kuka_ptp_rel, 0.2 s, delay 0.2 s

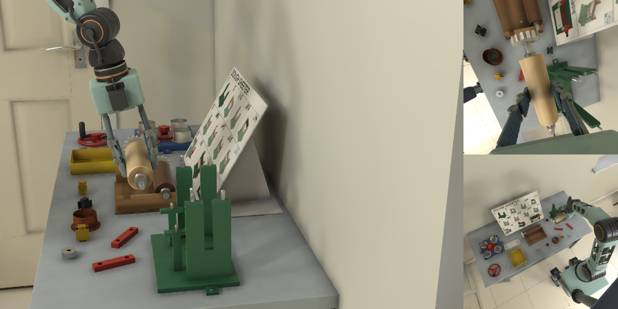R joints 7 19 -7 117 10 33 68, 496 -91 188, 21 1 -98, 98 2 21, 48. Torso joints 404. Base. Camera 477 -1395 658, 15 93 -33, 99 -16 -1

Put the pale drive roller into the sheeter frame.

PTP_REL {A1 1.09, A2 1.78, A3 -0.77, A4 -8.38, A5 -0.12, A6 6.57, A7 -0.41}
GRIP(38.8)
